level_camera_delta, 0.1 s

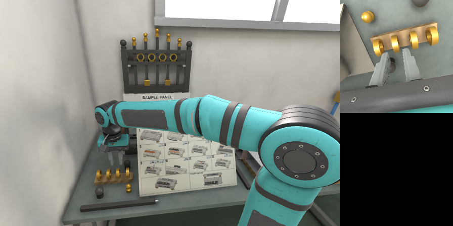R -208 509 562, 0 100 1, -99 0 -14, 24. Base. Camera 615, 1 44 90, 100 -3 0

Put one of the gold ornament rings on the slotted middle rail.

R500513500 B500500500
